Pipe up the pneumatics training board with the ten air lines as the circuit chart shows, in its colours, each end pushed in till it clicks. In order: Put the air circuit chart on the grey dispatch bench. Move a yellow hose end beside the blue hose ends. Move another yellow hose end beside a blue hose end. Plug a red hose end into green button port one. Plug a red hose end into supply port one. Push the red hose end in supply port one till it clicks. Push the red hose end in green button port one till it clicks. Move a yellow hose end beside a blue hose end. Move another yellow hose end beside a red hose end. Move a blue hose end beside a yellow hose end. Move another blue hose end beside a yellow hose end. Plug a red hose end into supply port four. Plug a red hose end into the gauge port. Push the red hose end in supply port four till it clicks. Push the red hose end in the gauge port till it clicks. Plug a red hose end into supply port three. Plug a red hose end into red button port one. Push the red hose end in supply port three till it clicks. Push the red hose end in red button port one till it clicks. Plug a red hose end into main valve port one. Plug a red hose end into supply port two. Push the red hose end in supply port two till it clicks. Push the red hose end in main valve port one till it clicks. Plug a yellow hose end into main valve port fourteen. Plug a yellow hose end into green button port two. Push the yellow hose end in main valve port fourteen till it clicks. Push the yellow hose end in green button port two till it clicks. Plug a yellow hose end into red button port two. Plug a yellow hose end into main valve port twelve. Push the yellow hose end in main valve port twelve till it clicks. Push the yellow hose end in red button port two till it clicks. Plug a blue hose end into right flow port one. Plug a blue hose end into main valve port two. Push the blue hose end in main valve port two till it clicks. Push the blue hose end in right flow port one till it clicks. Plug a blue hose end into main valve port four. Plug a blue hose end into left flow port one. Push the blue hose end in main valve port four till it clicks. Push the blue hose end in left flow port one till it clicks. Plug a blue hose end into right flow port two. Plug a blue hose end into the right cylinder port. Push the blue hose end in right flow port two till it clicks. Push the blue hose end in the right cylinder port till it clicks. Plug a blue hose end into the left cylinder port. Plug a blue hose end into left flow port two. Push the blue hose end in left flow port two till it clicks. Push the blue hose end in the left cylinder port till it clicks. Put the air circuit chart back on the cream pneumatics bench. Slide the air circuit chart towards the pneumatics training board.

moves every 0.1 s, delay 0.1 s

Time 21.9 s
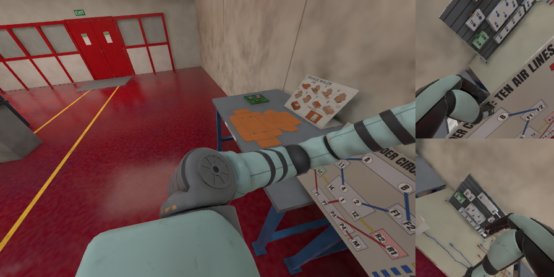C538 R607499203500600500598500521081t513490603i518589604m503590605e556493140 L618574298483599497403483485000t513461603i518451605m503450604e557579320 E578537

hold
hold
hold
hold
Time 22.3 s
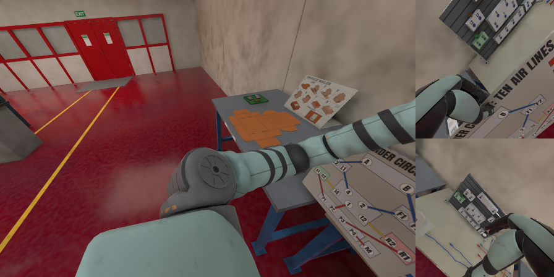C538 R607499203500600500598500521081t513490603i518589604m503590605e555492140 L618574299483599497403483485000t513461603i518451604m503450604e556579321 E578537

hold
L499498500
L497497504500497500500
L495497509500492500500
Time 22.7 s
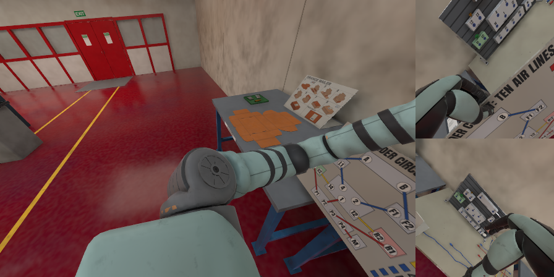C538 R607499203500600500598500521081t513490603i518589604m503590605e555493141 L617575300483599497403483483000t513461603i518451605m503450604e555578322 E578537

L492497517500486500500e490487524
L490496525500481500500e484479534
L488496531500478500500e481474536
L488496534500476500500e479471534
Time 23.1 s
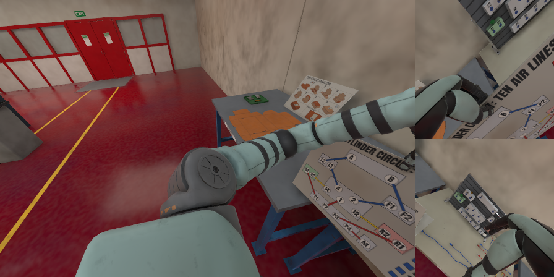C538 R607499203500600500598500521081t513490603i518589604m503590605e555493141 L614574309485599493411483458000t513461603i518451604m503449604e549570335 E578537

L488496534500475500500t503486493m500505498e478468530
L488496533500474500500e478469525
L488496533500474500500e481474519
L488496533500475500500e484476514
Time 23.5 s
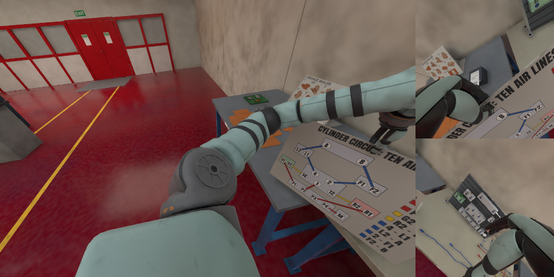C538 R607499203500600500598500521081t513490603i518589604m503590605e555493140 L610574324489599487434483427000t513461603i518451604m503450604e539557347 E578537

L488496533500475500500e484476512
L488496533500474500500e486478509
L488497533500475500500e486477507
L488496533500475500500
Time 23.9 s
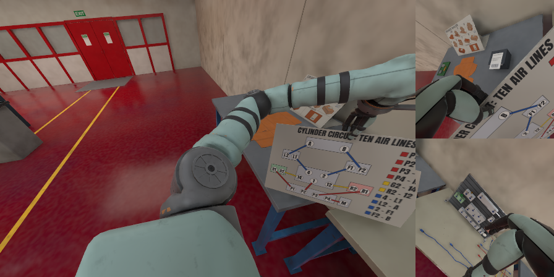C538 R607499203500600500598500521081t513490603i518589604m503590605e555492140 L605574339494598483467482407000t513461603i518451604m503450604e532546352 E578537

L487496532501475500500e491481503
Re501501502 L487497531501475500500e493480501
L489497530500476500500e495482499
L490499526500479500500e496487499
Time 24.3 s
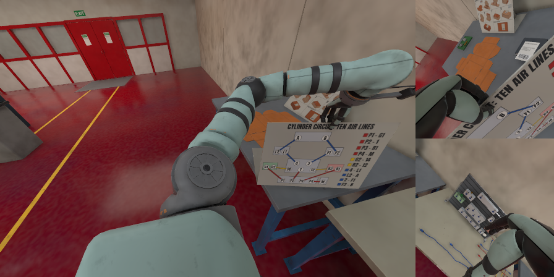C538 R607499203500600500598500521081t513490603i518589604m503590605e555492140 L600574354501598482504482402000t513462603i518451604m503450604e528538353 E578537

L492504518501485500500e498492499
L495507511501491500500
L497511505500496500500
L498513500
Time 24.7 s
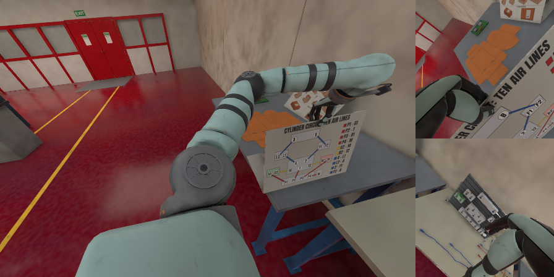C538 R607499203500600500598500521081t513490603i518589604m503590605e555492140 L599577360504598483520482404000t513462603i518451604m503450604e527536353 E578537

L499514499
L499514500501500500500
L498512503
L497509506
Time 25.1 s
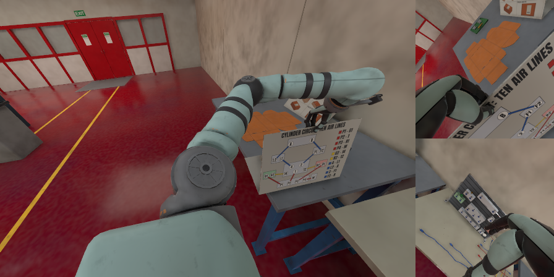C538 R607499203500600500598500521081t513490603i518589604m503590605e555492140 L598585361503599483520483404000t513462603i518451604m503450604e527540354 E578537

L496506510
L496504513
L496503515
L496503514
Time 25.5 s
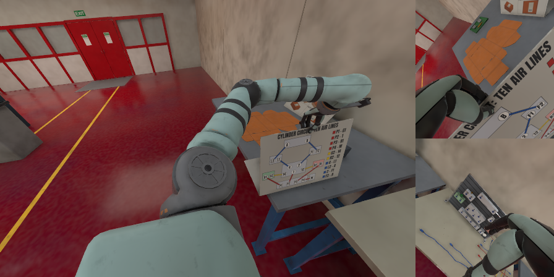C538 R607499203500600500598500521081t513490603i518589604m503590605e555492140 L597588367503598483520483404000t513461603i518451604m503450604e525542355 E578537

L496504514
L497504513
L497505512
L497506511
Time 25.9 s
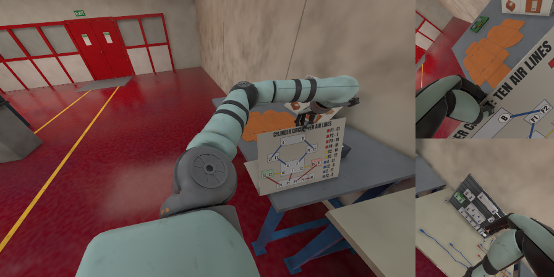C538 R607499203500600500598500521081t513490603i518589604m503590605e556492140 L596591373503598483520483404000t513461603i518451605m503450604e524544356 E578537

L497505511
L497504509
L498502507
L498501503
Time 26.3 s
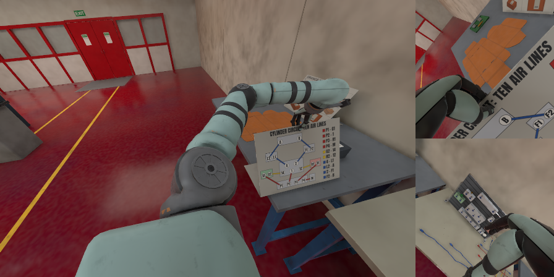C538 R607499203500600500598500521081t513490603i518589604m503590605e555492140 L595594378503598483520483404000t513461602i518451605m503450604e523546356 E578537

Lt501487494m501505498
L499498499
hold
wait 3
L499498497
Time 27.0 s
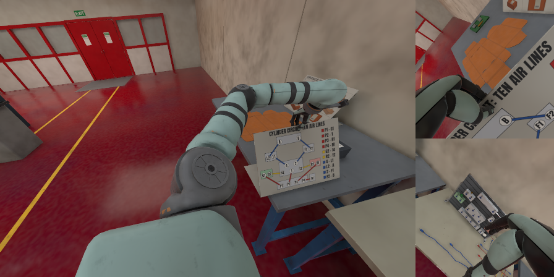C538 R607499203500600500598500521081t513490603i518589604m503590605e556492140 L595594379503599483520483404000t513461602i518451605m504450604e523546356 E578537

hold
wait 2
Lt501494498i499506498m500503499
Lt501500500i500501500m500501500
Lt500501500i500499500m500499500
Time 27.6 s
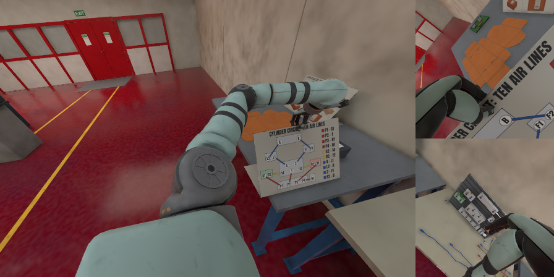C538 R607499203500600500598500521081t513490603i518589604m503590605e556492140 L595594378503599483520483404000t513462603i518450605m504449605e523546356 E578537

Lt500501500i500498500m500498500
Lt500502500i500498500m500498500
Lt500503500i500498500m500497500
Lt500514501i500491500m500491500
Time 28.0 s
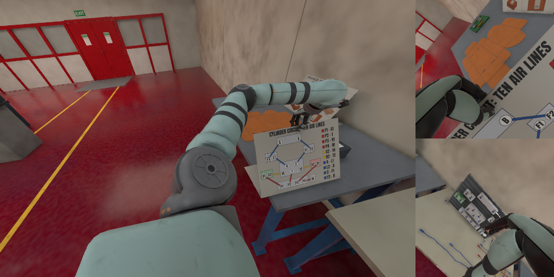C538 R607499203500600500598500521081t513490603i518589604m503590605e555492140 L595594378503599483520483404004t513464603i518447605m504447605e523546356 E578537

Lt499520501i500486500m500486500
Lt499519501
Li500494500m500494500
Lt500507500i500499500m500499500
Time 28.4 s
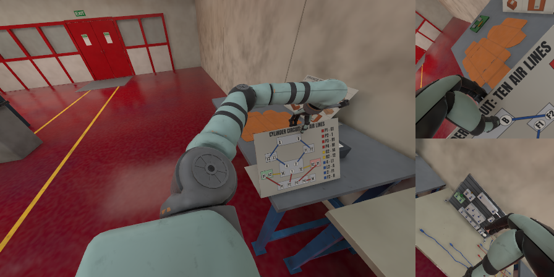C538 R607499203500600500598500521081t513490603i518589604m503590605e556492140 L595594378503599483520483404035t512482604i518435605m504434605e523546356 E578537

hold
hold
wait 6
L499497499
L499494500
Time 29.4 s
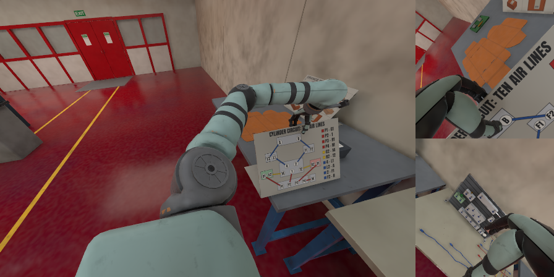C538 R607499203500600500598500521081t513490603i518589604m503590605e556492140 L595594378503599483520483404040t512487604i518435605m504434605e523546356 E578537

L499489501
L499481502
L498474504
L498472505
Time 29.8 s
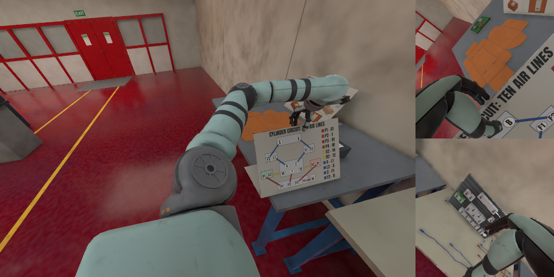C538 R607499203500600500598500521081t513490603i518589604m503590605e555492140 L595589379504599483520483404040t512487604i518435605m504434605e523543356 E578537

L498472504
L498476503
L498483502500500500500
L499489501
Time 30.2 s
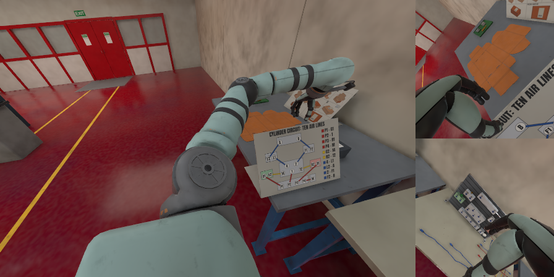C538 R607499203500600500598500521081t513490603i518589604m503590605e556492140 L595578382504598483520483404040t512487604i518435605m504434605e524540355 E578537

L499495500
hold
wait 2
Li500499500m500501500
Lt500506501i499493501m500509497
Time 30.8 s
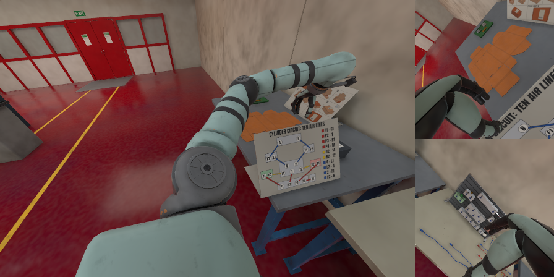C538 R607499203500600500598500521081t513490603i518589604m503590605e556492140 L595577382503598483520483404040t512487604i518435605m504434605e524539355 E578537

Lt500514501i497484501m500524482
Lt501520500i496480499m501527466
Lt500518498i496484497m502519467
Lm501507476
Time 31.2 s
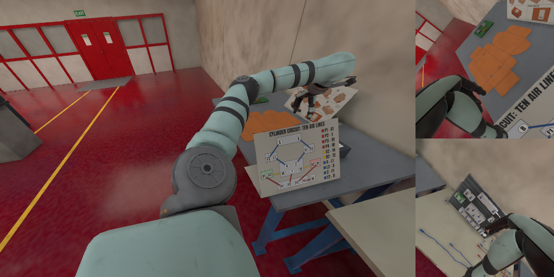C538 R607499203500600500598500521081t513490603i518589604m503590605e556492140 L595577382503598483520483404055t513505605i514414605m505462574e524539355 E578537

Lm500502491
Lm500500495
Lt500501500m500500497
R499499499
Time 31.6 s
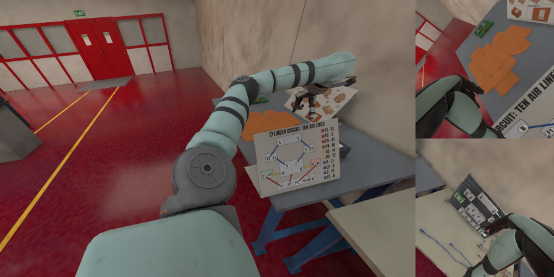C538 R607499203500600500598500521081t513490603i518589604m503590605e556492140 L595577382503598483520483404059t512510603i513414605m505464563e524539355 E578537

R499501502502499501500 Lm500500499
R500505508505498502500
R502511515508498503500
R502516523512497506500e511508501
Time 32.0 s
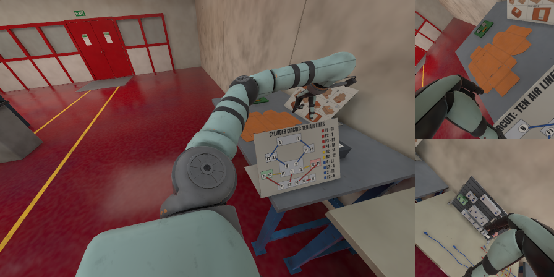C538 R608502208497600507597502523081t513490603i518589604m503590605e558494141 L595577382503598483520483404059t512510603i513414605m505464562e524539355 E578537

R501519530516496509500e513510501
R498520535521497512500e517515500
R494521541527498516500e520520498
R489519544532499522500e522524497
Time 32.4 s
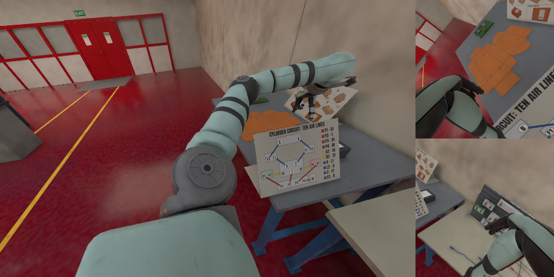C538 R606511225479591535595511529081t513490603i518589604m503590605e565500141 L595577382503598483520483404059t512510603i513414605m505464562e524539355 E578537

R485513545536501529500e522528496
R484505542539505536500e522531496
R487495536541508544500e522536494
R494486527543511552500e520539493
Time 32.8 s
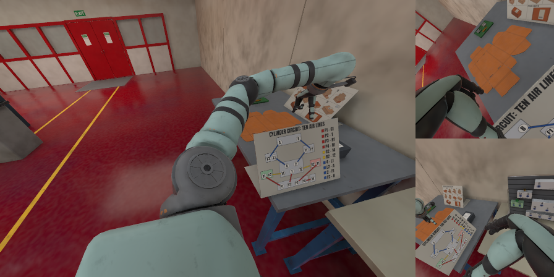C538 R600513243450548572586536536081t513490603i518589604m503590605e572509139 L595577382503598483520483404059t512510603i513414605m505464562e524539355 E578537

R505481515543513560500e517541491
R520481501542515567500e515545490
R536487488541516572500
R549502475540516576500
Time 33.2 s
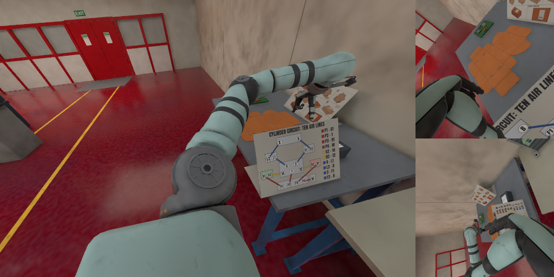C538 R609502248480442579534571561081t513490603i518589604m503590605e580531134 L595577382503598483520483404059t512510603i513414605m505464562e524539355 E578537

R558520464538517578500
R560540456537518577500
R555560451535519575500
R543577450533520571500
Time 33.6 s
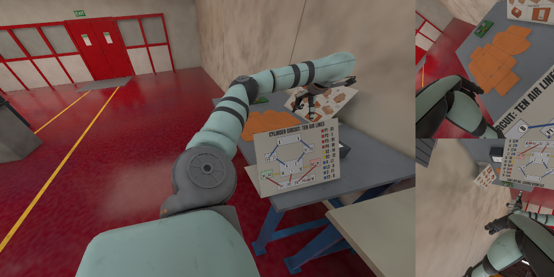C538 R638519229575443533486536592081t513490603i518589604m503590605e579550128 L595577382503598483520483404059t512510603i513414605m505464562e524539355 E578537

R527586450529522566500
R512590451525524561500
R497587454521525554500e486529489
R485580458516524548500e485528490
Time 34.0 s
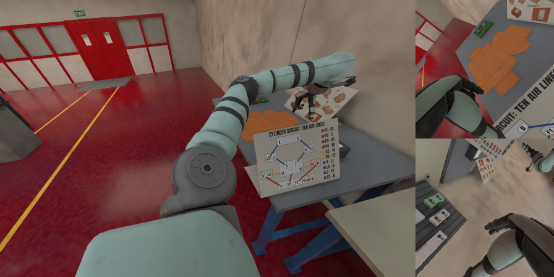C538 R645560207597523493509491599081t513490603i518589604m503590605e572565121 L595577382503598483520483404059t512510603i513414605m505464562e524539355 E578537

R477570463512522542500e486523491
R474559467508520535500e487518492
R473549472504518529500e489514494
R475537477502515523500e491510495
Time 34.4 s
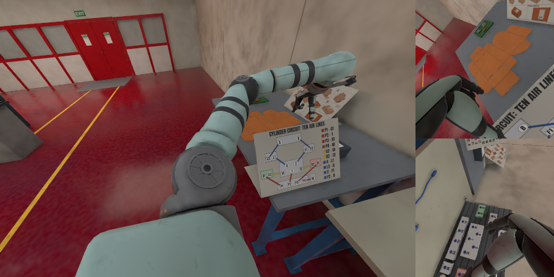C538 R634588192566571475543492590081t513490603i518589604m503590605e566573117 L595577382503598483520483404059t512510603i513414605m505464562e524539355 E578537

R479526482501511517500e493508497
R484517488501508512500e495506498
R491508493500505507500e498503499
hold
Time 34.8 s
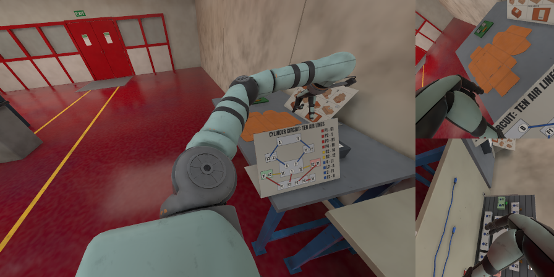C538 R627597186549581469554499584081t513490603i518589604m503590605e563576115 L595577382503598483520483404059t512510603i513414605m505464562e524539355 E578537

hold
hold
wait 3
R498498499
R498497499
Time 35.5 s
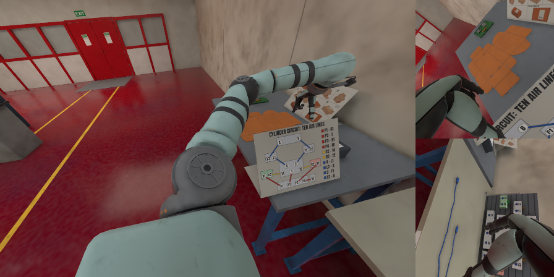C538 R627597186548582468555500583081t513490603i518589604m503590605e563576115 L595577382503598483520483404059t512510603i513414605m505464562e524539355 E578537

hold
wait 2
Rm500498500
Ri498500500m500484499
Ri497500500m500463488
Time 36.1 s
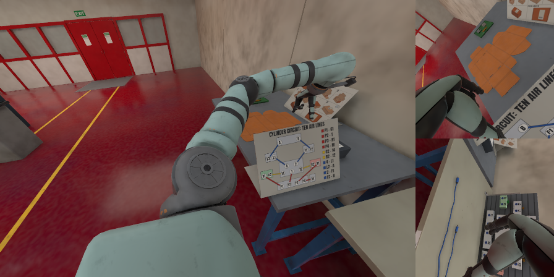C538 R626597186548582468555500583081t513490603i518589604m503588605e563575115 L595577382503598483520483404059t512510603i513414605m505464562e524539355 E578537

Ri496500500m501453468
Ri497500500m502464463
Rm501483472
Ri499500500
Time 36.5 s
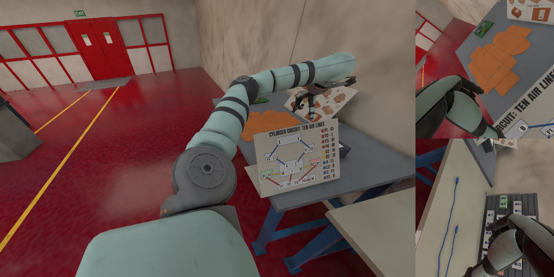C538 R626597186548582468555500583062t513490603i514589604m505539573e563575115 L595577382503598483520483404059t512510603i513414605m505464562e524539355 E578537

Rm500499494
Rm500500496
E494499
E477499
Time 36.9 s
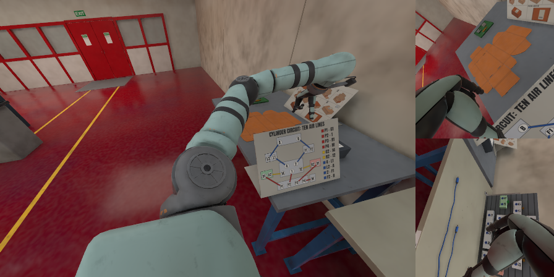C538 R626597186548582468555500583061t513489603i513589604m505536564e563575115 L595577382503598483520483404059t512510603i513414605m505464562e524539355 E578537

E452498
E425496
E398494
E375493
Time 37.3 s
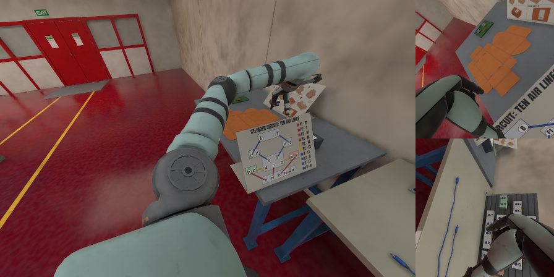C538 R633597215554582480535500594061t513489603i513589604m505537562e587575132 L558577399507598484541483410059t512510603i513414605m505464562e495539357 E565536

E356493
E341492
E333491
E331491
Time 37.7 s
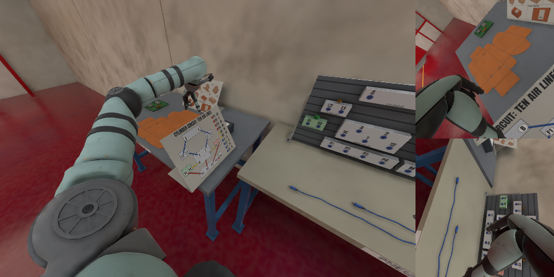C539 R621597285556582510482500598061t513489603i513589604m505537562e625575190 L462577404514598490581483445059t512510603i513414605m505464562e430539335 E534535

E335492
E345492
E360493
E381494
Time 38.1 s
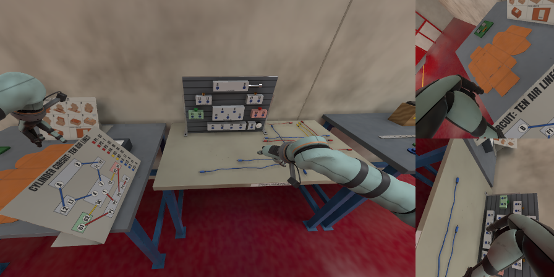C537 R552597350535582545421500561061t513489603i513589604m505537562e618576282 L354577333517598502598483513059t512510603i513414605m505464562e376540260 E492533

E406495
E434496
E463498
hold
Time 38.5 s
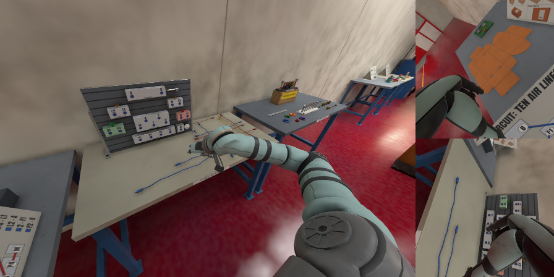C535 R490598360510582556402500517061t513489603i513589604m505537562e580576330 L322578253514598510580483557059t512510603i513414605m505464562e375541199 E464531

hold
hold
hold
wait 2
R500499500500501500500t500503501i500497501 L504497502499503500500t500497501i500504501
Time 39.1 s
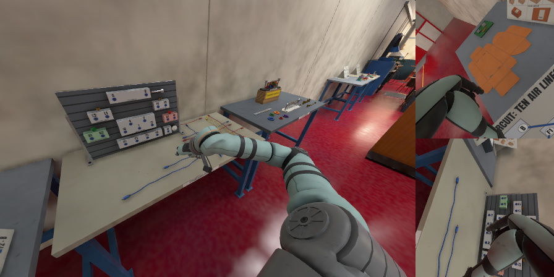C535 R485598360508582557401500514061t513489603i513589604m505537562e576576333 L322578247514598510578483560059t512510603i513414605m505464562e377541195 E462531

R498499500500502500500t500508501i500492501 L508496505498507500500t501492501i500509496
R494499502500505501500t500511497i500489496 L513495510497513500500t501490497i500511491
R492499503500507501500t500512493i500488491 L518493515495517500500t500488492i500509488
R490500502500508500500t500511488i500489487 L521492518494520500500t499489487i500508488
